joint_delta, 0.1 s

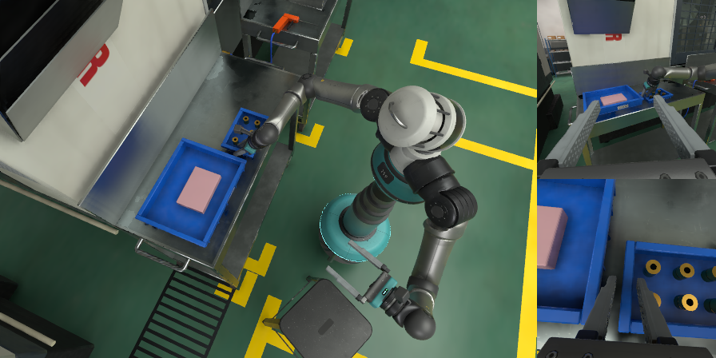R joints 40 60 -44 110 -145 93 80, 457 -366 888, 40 -40 -82, -70 -71 0, 30. L joints 16 32 33 123 -68 88 -26, 347 183 1138, 40 -92 -7, -92 -40 5, 80. Torso joints 216. Camera 564 253 1983, -14 -38 -91, -92 39 -2

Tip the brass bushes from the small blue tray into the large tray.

R495496496486493485497500
